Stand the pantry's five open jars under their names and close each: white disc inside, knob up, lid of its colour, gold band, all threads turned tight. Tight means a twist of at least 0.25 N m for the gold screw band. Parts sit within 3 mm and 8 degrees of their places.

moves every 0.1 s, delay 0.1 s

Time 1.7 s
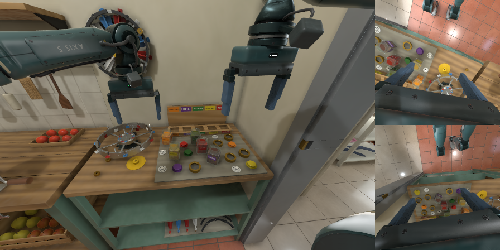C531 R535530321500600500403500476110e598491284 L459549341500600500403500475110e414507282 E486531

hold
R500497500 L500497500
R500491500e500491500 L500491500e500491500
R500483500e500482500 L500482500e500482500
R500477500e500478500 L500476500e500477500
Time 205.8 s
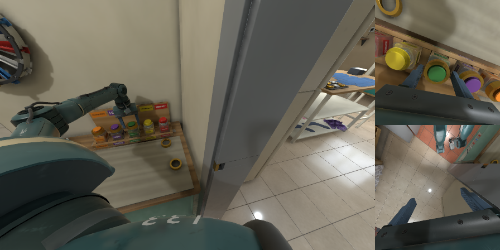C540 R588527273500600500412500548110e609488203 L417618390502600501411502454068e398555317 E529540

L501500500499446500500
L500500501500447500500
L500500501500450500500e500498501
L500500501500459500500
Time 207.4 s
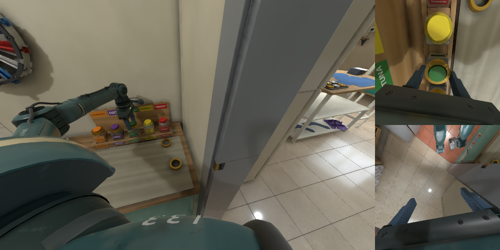C540 R588527273500600500412500548110e609488203 L418618391502600501500501400058e399555317 E529540

L500501500500544500500
L500501499500551500500
L500501499500553500500
L499501499500553500500
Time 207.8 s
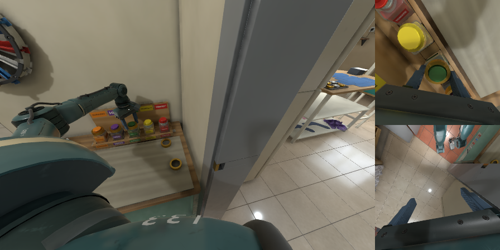C540 R588527273500600500412500548110e609488203 L418618390502600501437502423058e398555317 E529540

L499501499500553500500
L499501500501552500500e499496500
L499501500501552500500
L499501500501553500500
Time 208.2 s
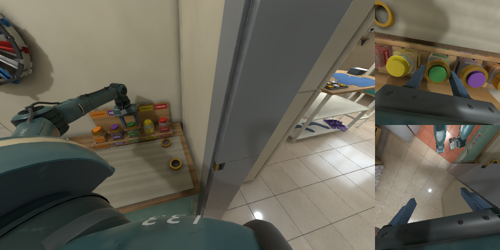C540 R588527273500600500412500548110e609488203 L417618390502600501400503492058e398555317 E529540

L499501500501553501500
L498501500501553501500
L498501500501554500500
L498501501501553500500
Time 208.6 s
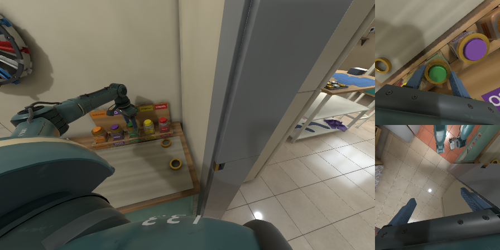C540 R588527273500600500412500548110e609488203 L417619390502600501425501566058e398555317 E529540

L498501501501553501500
L499501501501553501500
L499501501501553501500
L499501501501553500500e500495502
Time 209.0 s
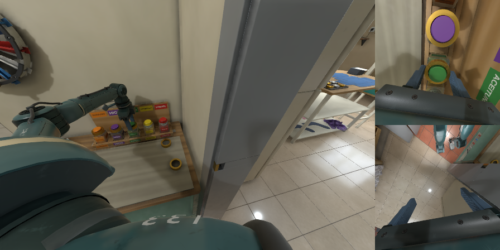C540 R588527273500600500412500548110e609488203 L417619390502600500497500600058e399555317 E529540

L499501502501554500500
L499501502501553500500
L499501502502553500500
L500501502502546500500
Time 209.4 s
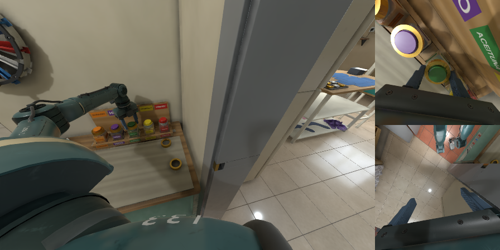C540 R588527273500600500412500548110e609488204 L417619391502600500570499571058e399554318 E529540

L500501502501535500500
L500501502501524500500
L500501502501516500500
L500501502501509499500
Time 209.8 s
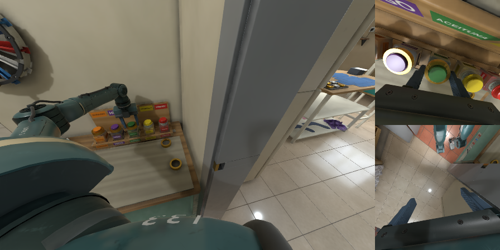C540 R588527273500600500412500548110e609488204 L417619391502600500595499531059e399554318 E529540

L500501501501504499500
L500501501
hold
L500501501500501500515
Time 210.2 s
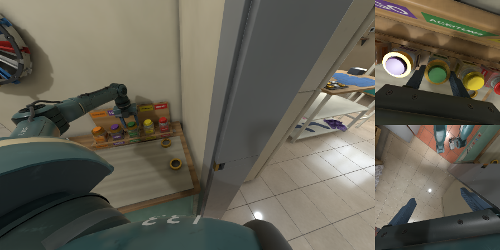C540 R588527273500600500412500548110e609488204 L417619391502600500597498526058e399554318 E529540

hold
hold
hold
hold
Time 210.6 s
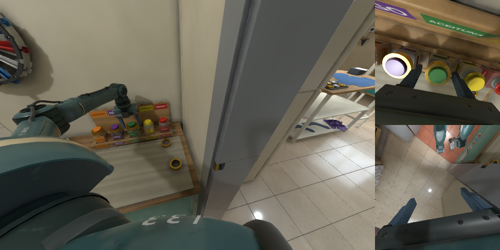C540 R588527273500600500412500548110e609488203 L417619391502600500597498525073e399554318 E529540

L503493499500496500500
L506482498500491500500
L516477495501479500500
L529481491501464501500
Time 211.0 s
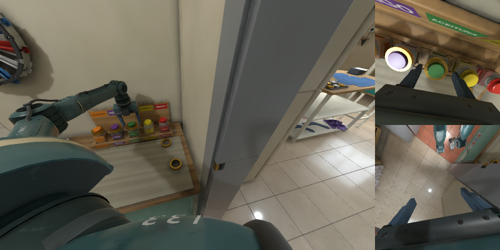C540 R588527273500600500412500548110e609488203 L419614390502600501593498536073e398553317 E529540

L538490488500455501500
L542497488500451500500
L544501487500450500500
L544502486500450500500e511506508
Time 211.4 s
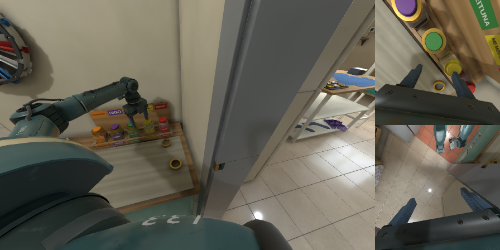C540 R588527273500600500412500548110e609488203 L436610385501600502550498587073e399553318 E529540

L543503486500450500500e513507509
L543505487500450500500e515507510
L541513488500450499500e517511510
L536521489500450499500
